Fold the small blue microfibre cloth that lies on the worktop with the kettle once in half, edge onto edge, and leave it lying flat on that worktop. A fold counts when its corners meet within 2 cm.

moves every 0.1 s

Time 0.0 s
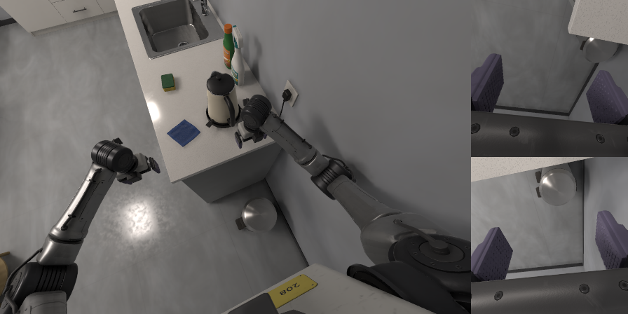C569 R515660330500600500592500540094e577642285 L415664295500600500592500540094e391623218

hold
R500497500 L500497500
R500491500e500491500 L500491500e500491500
R500482500e500482500 L500482500e500482500
R500475501e500477500 L499475501e500476500
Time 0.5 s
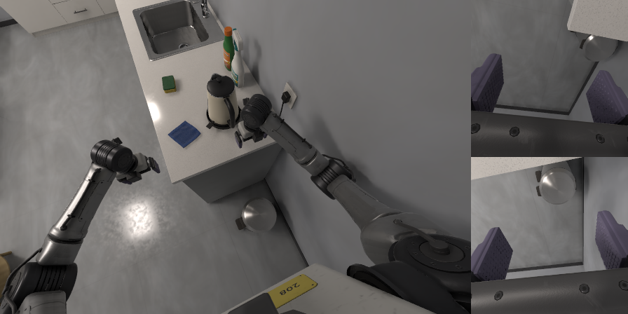C569 R515660330500600500592500540094e577644285 L415663295500600500592500540094e390624218

R500474500e499477501 L500474500e499477501
R500476500e500478501 L500476500e499478500
R500479500e500479501 L500478500e500479500
R500480500e500479500 L500480500e500479500
R500483500e500480499 L500483500e501480500
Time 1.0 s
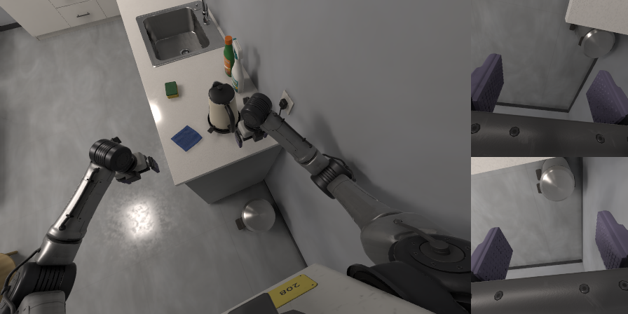C569 R515659330500600500592500540094e577643286 L415662295500600500592500540094e390623218

R500491500e501485498 L500491500e501486499
hold
hold
hold
hold
R500499500
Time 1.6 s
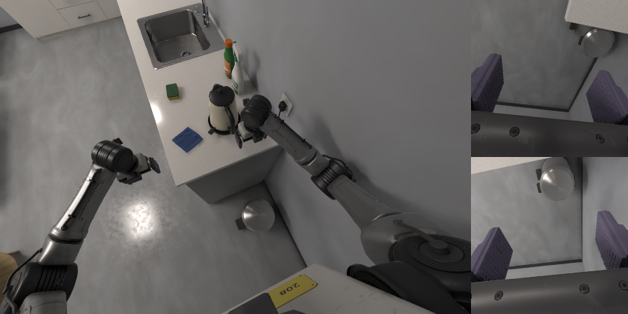C569 R515660330500600500592500540094e578642285 L415664295500600500592500540094e391623218

B505500500
B515500500
B528500500
B540500500
B550500500
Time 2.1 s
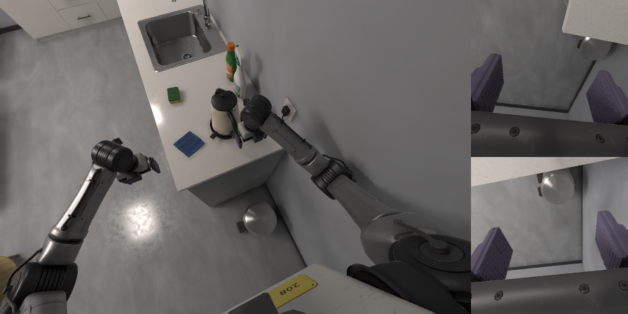C569 R515660329500600500592500540094e578642285 L415664295500600500592500540094e390622218

B558499500
B564499500
B567500500
B568500500
B565500500
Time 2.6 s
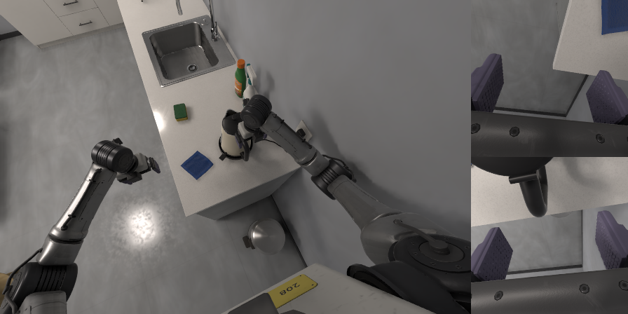C569 R515660330500600500592500540094e578642285 L415664295500600500592500540094e391623218

B559500500
B552499500
B542499500
B531500500
B519500500
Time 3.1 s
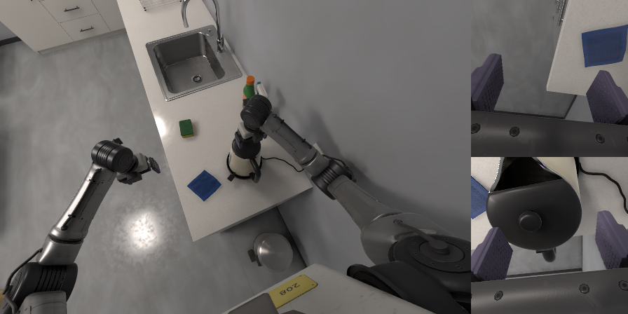C569 R515660330500600500592500540094e578643285 L415664296500600500592500540094e391623218

hold
hold
hold
hold
hold
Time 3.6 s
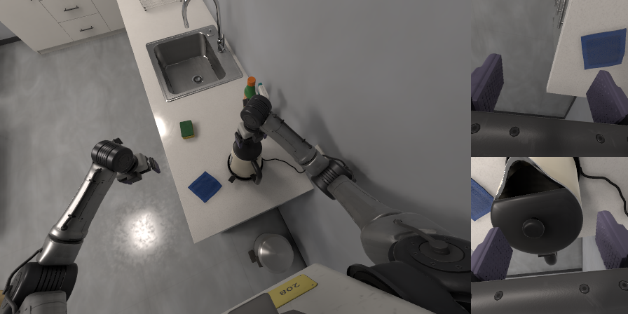C569 R515660330500600500592500540094e578642285 L415664295500600500592500540094e390623218

hold
L511506502500498500460
L524512505500496500460
L538519507500494500460
L545522508500493500460
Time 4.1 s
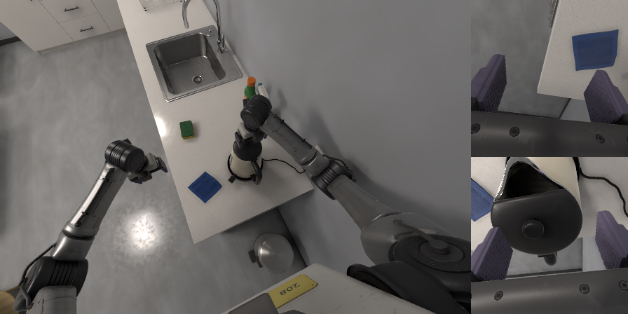C569 R515660330500600500592500540094e578642285 L424668297500600500589500545083e396626221

L549525509500492500460
L550526510500492500466
L549528509500492500500
L547528509500492500500
L545531508500492500500
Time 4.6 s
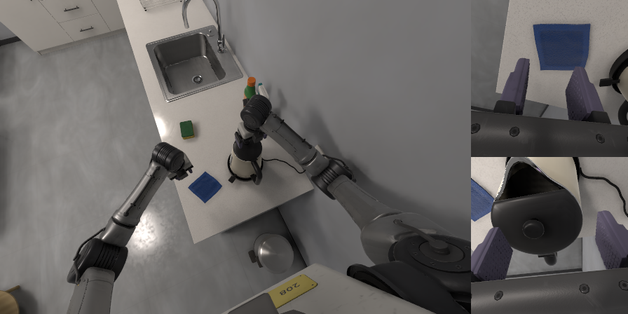C569 R515660330500600500592500540094e578642285 L449682302500600500582500557040e413636229

L543535508501492500500
L539539507501492500500e535511510
L535542506500492500500
L527540506500493500500
L521537504500494500500
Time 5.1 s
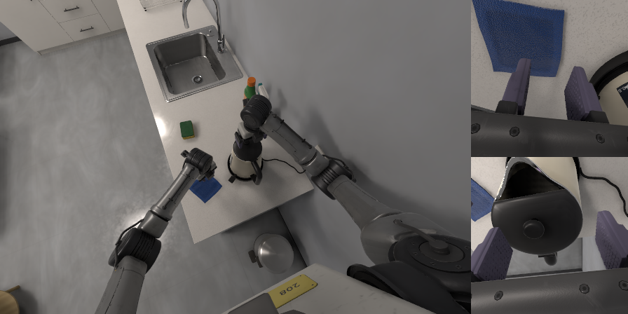C569 R515660330500600500592500540094e577642285 L468703306500600499573501568040e433642234

L513530502501495500500
L508521501
L503511501501498500500
L500504500500499500500
hold
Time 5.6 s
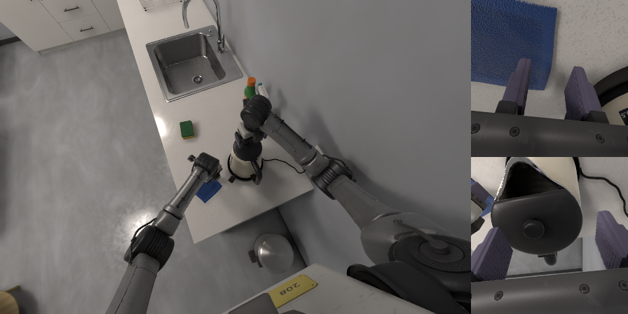C569 R515660330500600500592500540094e578642285 L472712306500600500569500572040e440643235

L500499500
hold
hold
L500511500
L501521500
L501523499
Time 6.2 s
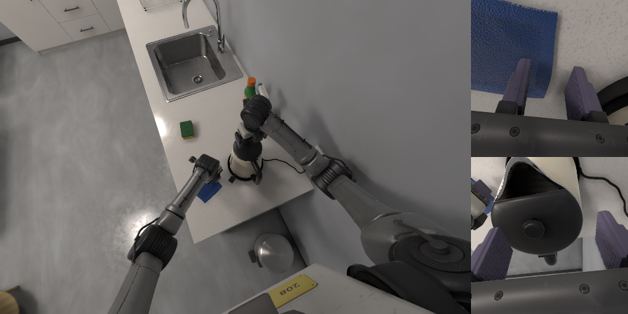C569 R515660330500600500592500540094e578642285 L473718306500600500569500572040e442643236

L500518500
L499511500
L500506500
hold
L500503500500500500460
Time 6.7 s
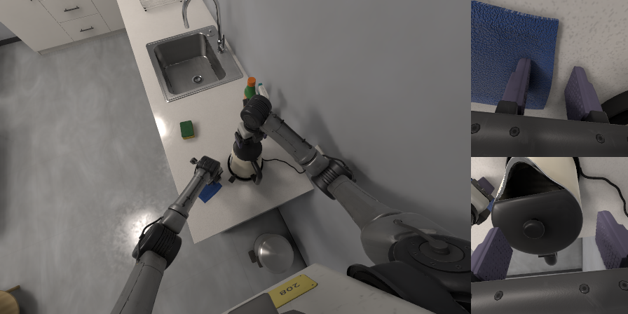C569 R515660330500600500592500540094e578642285 L473721306499600500569501572040e445643237

hold
hold
L500502499501500499500
hold
hold
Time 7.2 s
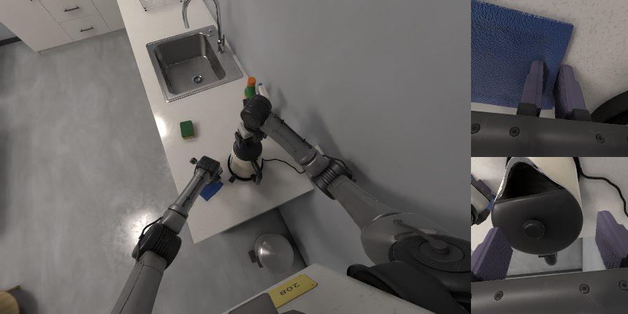C569 R515660330500600500592500540094e578642285 L472721306500600500569500572012e445643237

hold
hold
hold
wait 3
L499497499501500498500
L498491498503500497500
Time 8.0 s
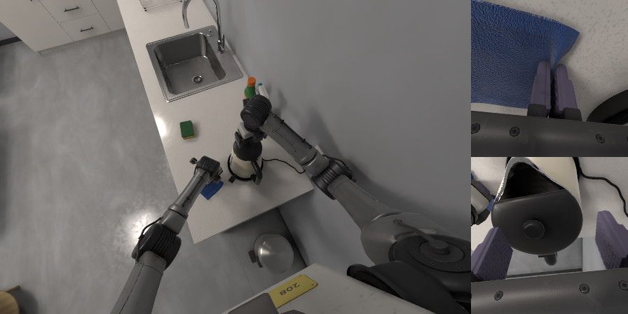C569 R515660330500600500592500540094e578642285 L473721306501600501569499572004e444644236

L495486496506500494500
L493483494510500490500e468508474
L489483490513500487500
L487485485514500486500
L485490482514500486500
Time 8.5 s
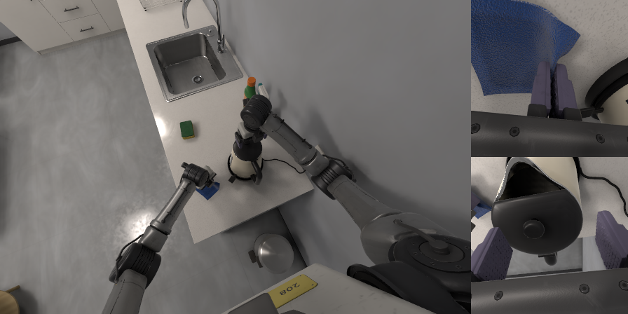C569 R515660330500600500592500540094e578642285 L468713302518597518567475570004e429648221

L483496481515500486500
L481503481515500485500
L482508481515500485500
L486510484515500486500
L489510488514500487500
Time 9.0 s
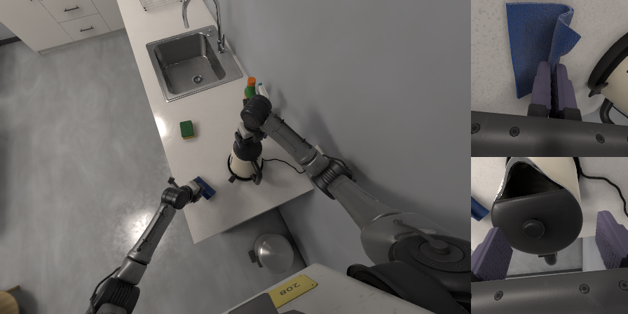C569 R515660330500600500592500540094e578642285 L459714293541581542556442559004e417650200

L493507494509500491500
hold
L500500501501500500500
hold
hold
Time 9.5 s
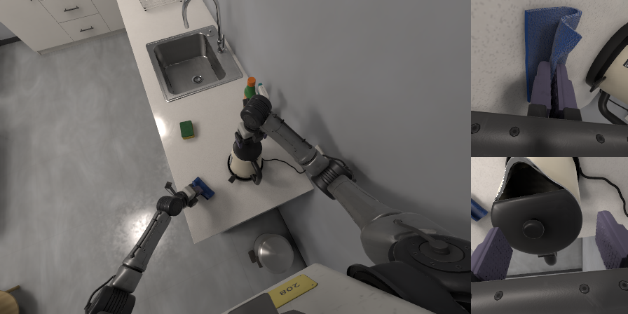C569 R515660330500600500592500540094e578642285 L458716291546575548552434554004e416649197

hold
hold
L501500500500500499520
hold
L500500500
hold
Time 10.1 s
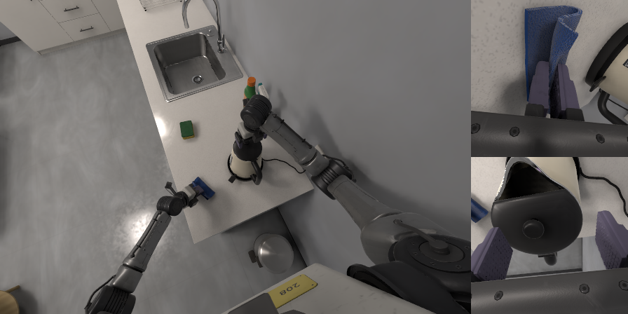C569 R515660330500600500592500540094e578642285 L458716291547574548551433554011e416649197

hold
hold
L498497498500500500512
L494491494
L490481490500500500540
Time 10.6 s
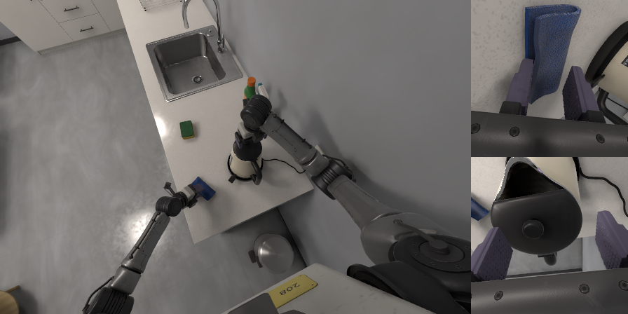C569 R515660330500600500592500540094e577642285 L457714290547574548551433554036e414649195

L487472487500500500540
L488466487500500500540e477488482
L489464488500500500540e478487484
L492468491e482488487
L495476494
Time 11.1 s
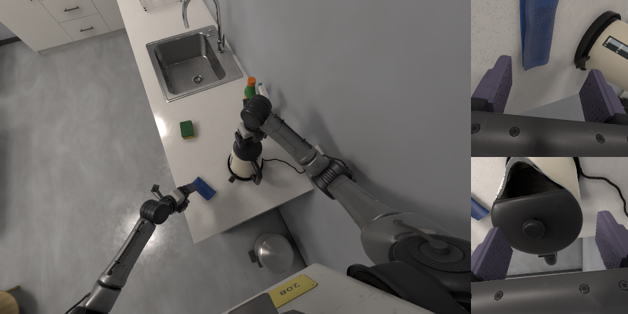C569 R515660330500600500592500540094e578642285 L451698284546574548551433554080e404643187

L498486497500500500500
L499494499
hold
L500500500
hold
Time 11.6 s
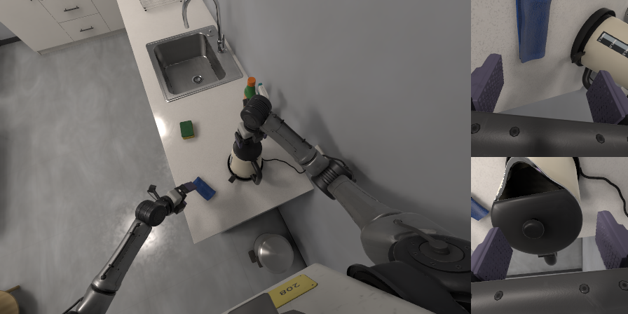C569 R515660330500600500592500540094e578642285 L450694283546574548551433554093e402642186

hold
hold
hold
hold
hold
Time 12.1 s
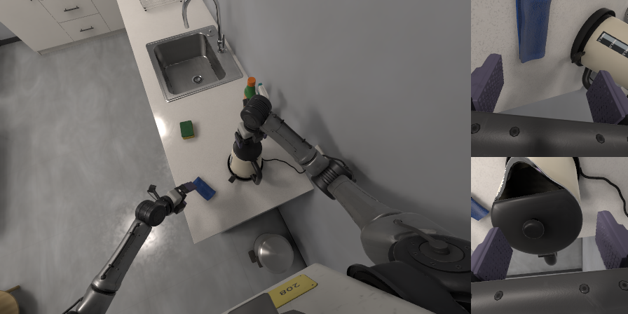C569 R515660330500600500592500540094e578642285 L450694283546574548551433554093e402642186

done
